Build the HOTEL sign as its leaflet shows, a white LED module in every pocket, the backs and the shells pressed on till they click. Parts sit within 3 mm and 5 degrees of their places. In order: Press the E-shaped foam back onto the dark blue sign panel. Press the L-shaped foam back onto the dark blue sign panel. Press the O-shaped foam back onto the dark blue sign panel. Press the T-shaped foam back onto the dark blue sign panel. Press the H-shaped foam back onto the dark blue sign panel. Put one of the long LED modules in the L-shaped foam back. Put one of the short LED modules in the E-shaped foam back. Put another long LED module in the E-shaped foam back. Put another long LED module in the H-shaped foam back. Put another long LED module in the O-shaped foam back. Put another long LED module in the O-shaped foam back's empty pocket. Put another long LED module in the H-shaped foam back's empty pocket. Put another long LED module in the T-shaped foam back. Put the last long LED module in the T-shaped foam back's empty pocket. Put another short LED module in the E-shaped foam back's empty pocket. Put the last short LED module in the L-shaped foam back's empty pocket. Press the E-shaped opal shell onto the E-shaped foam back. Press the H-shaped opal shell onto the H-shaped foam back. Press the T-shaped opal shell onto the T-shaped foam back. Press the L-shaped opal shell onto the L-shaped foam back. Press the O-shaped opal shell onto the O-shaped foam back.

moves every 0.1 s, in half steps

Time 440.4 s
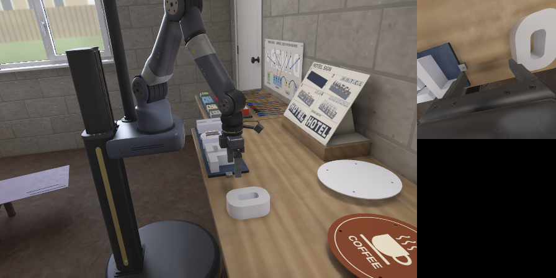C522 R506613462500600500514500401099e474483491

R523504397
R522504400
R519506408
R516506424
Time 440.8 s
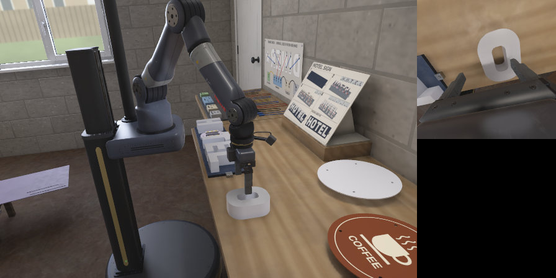C522 R511614438500600500514500401106e476491480

R513506443
R508506464
R504504482
R502502495
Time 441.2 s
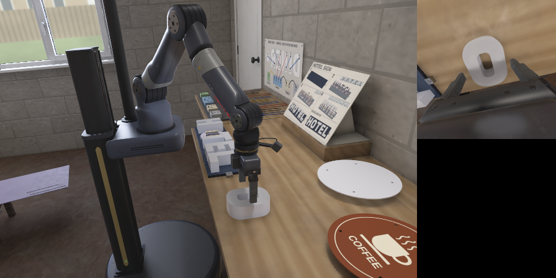C522 R513615431500600500514500401106e476496475

hold
hold
R498500501
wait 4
R500498504
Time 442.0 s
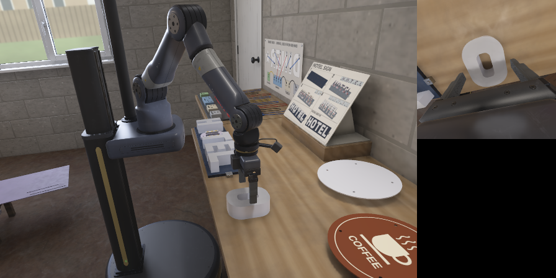C522 R513616431500600500514500401106e477496475

hold
hold
hold
R499512503
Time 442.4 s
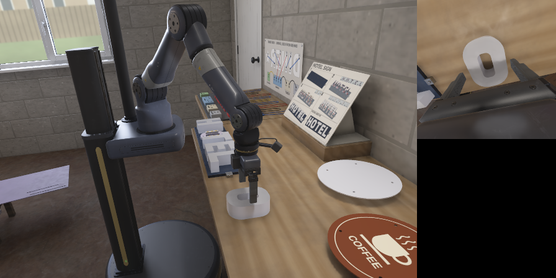C522 R513616432500600500514500401106e477496475

R501524502
R501534502
R499534503
R499528503
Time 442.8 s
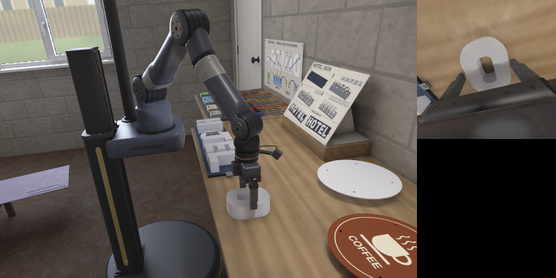C522 R514622432500600500514500401106e479500473

R499518503
R498508501
R498502501
hold
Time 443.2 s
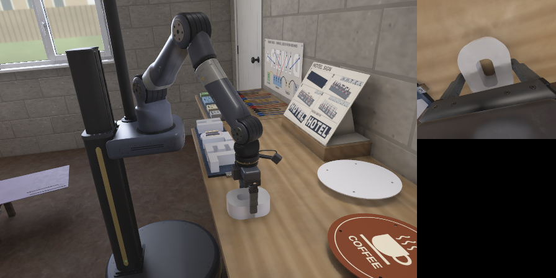C522 R514625432500600500514500401106e479502472

R498498501500500500472
hold
hold
hold
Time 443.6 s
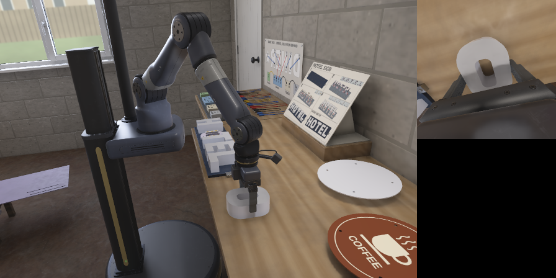C522 R513625432500600500514500401096e479502472

hold
hold
R499494503
R499480507
R497464515
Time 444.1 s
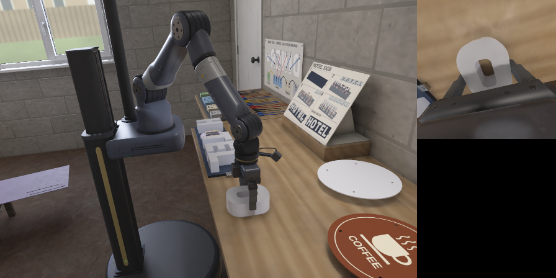C522 R513622433500600500514500401096e479501473

R494448540
R490438566
R486444589
R483458600
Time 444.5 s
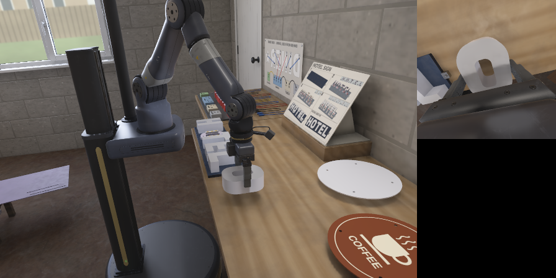C522 R511612445500600499514499401096e475489483

R484470606
R483480609
R483488609
R481490610
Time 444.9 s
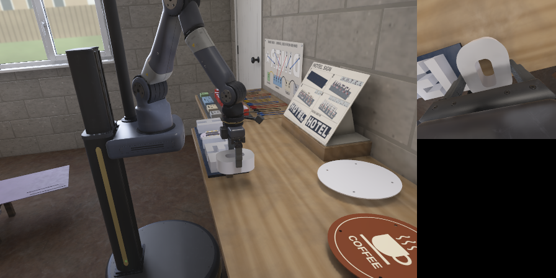C522 R507608472500600499513499401096e473479497

R481492610
R483492609
R484492610
R483492609
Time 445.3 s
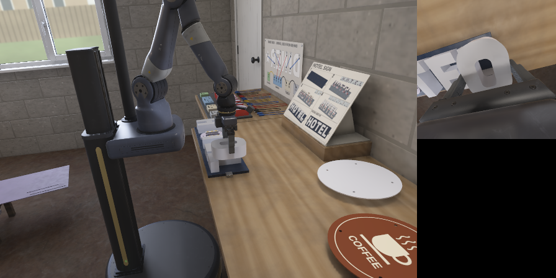C522 R503606495500600499513499401096e470473510

R481492610
R482492611
R483494609
R484494610
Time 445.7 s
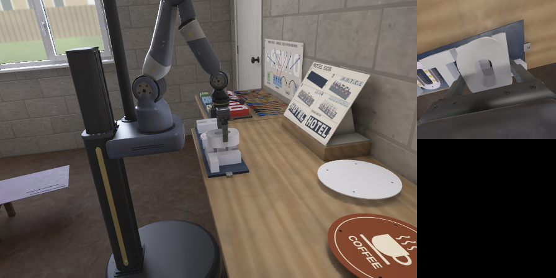C522 R499605519500600499513499401096e468470523

R484494610502502499500
R483492609
R482494611
R485494612
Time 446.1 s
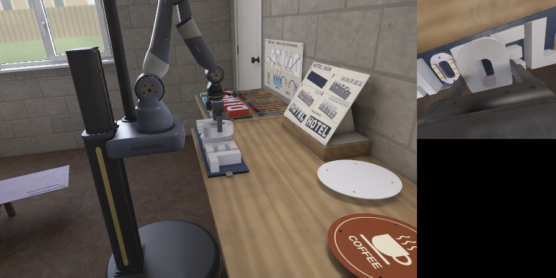C522 R496604540501600499513499401096e464468535

R484498610
R484504610
R485518608
R485528601
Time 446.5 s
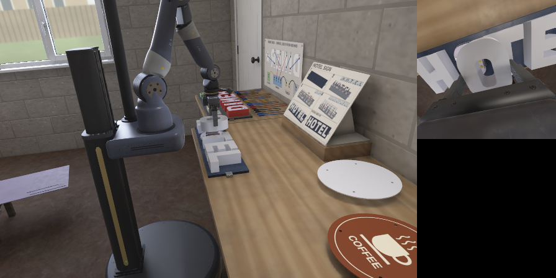C522 R491607566501600499513499401096e464470548

R488538583
R491546559
R494540532
R500528513
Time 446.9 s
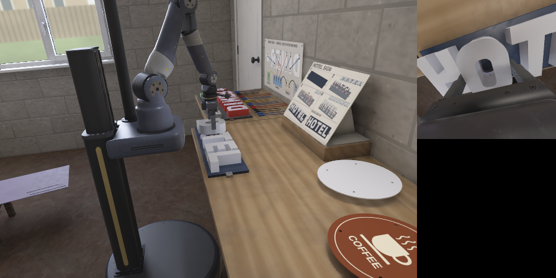C522 R490615577500600500513500401096e469476561

R501514502
R499508498
hold
R499500498
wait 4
R500498496
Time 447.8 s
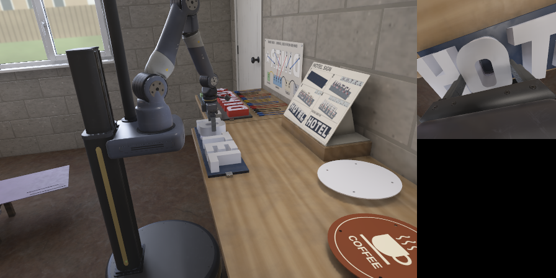C522 R490617577500600500513500401096e471478562

hold
R501500497
hold
hold
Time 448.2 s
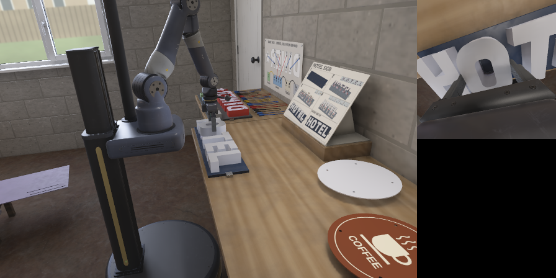C522 R490617577500600500513500401096e472478562

hold
R499502498
R499512498
R499518498
R499520498
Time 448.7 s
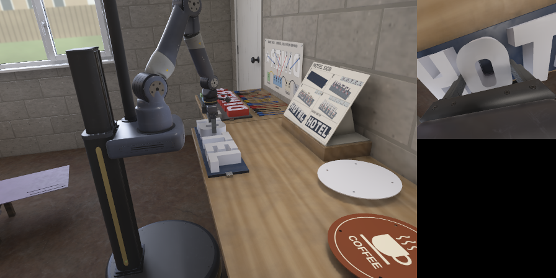C522 R490619577500600500513500401096e474480564

R499518498
R499516498
R499516498
R499516498
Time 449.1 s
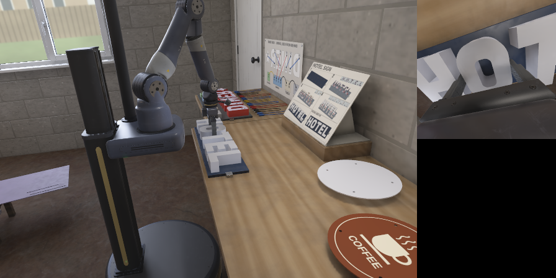C522 R490622577500600500513500401096e476482566

R499520498
hold
hold
R499508498
R499498498
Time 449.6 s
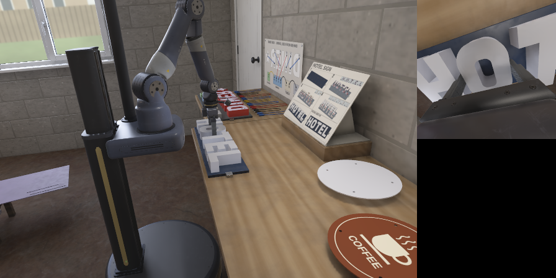C522 R490623577500600500513500401096e476482566

R499496498
hold
hold
R499498498
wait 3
R499498498500500500510
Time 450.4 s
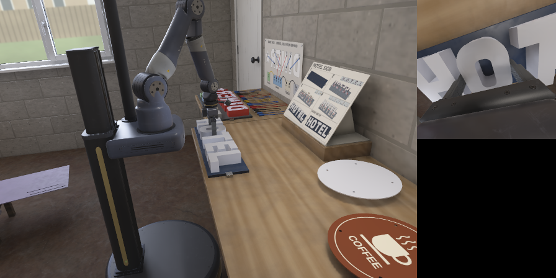C522 R490623577500600500513500401096e476482566

R499498498500500500509
hold
R499500498
R499494498
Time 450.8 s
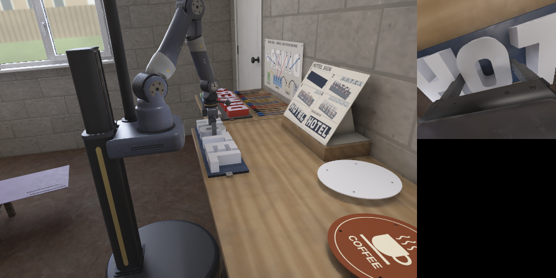C522 R490622577500600500513500401105e476482566

R501478497
R497456495
R487434489
R474420477
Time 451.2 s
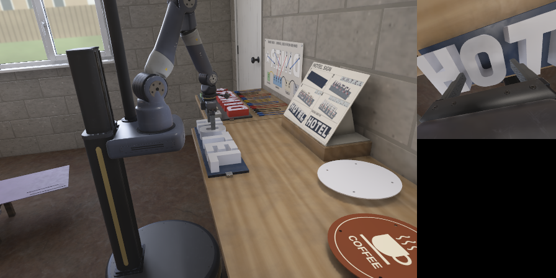C522 R488611575500600500513500401105e469476560

R461416469
R455424463500502500506
R456434464
R464448470
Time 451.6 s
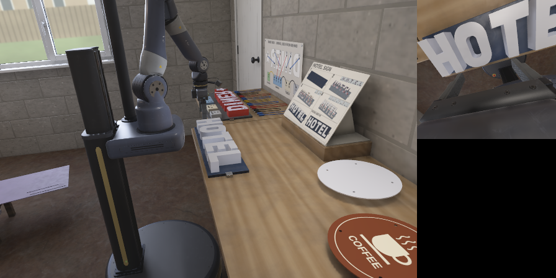C522 R479596568501600501512501401110e449465544

R475464479
R486478487
hold
hold
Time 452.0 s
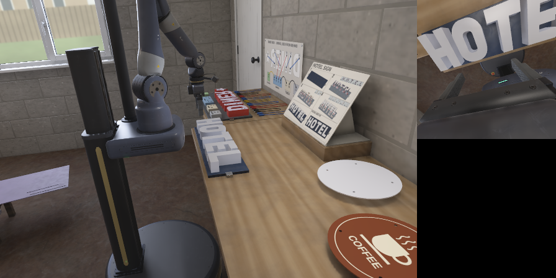C522 R476592566500600501512501401110e441463538

hold
hold
hold
hold
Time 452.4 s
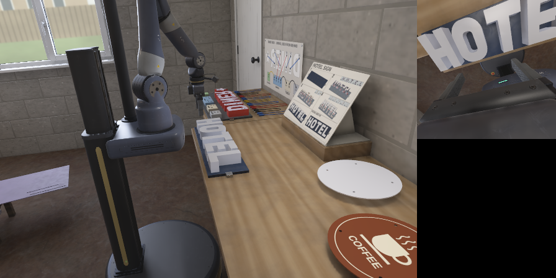C522 R476592566500600500512500401110e441463538

hold
hold
hold
hold
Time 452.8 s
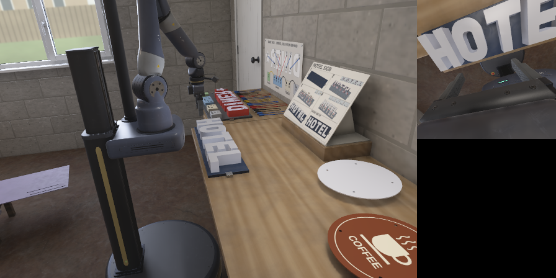C522 R476592566500600500512500401110e441463538

done
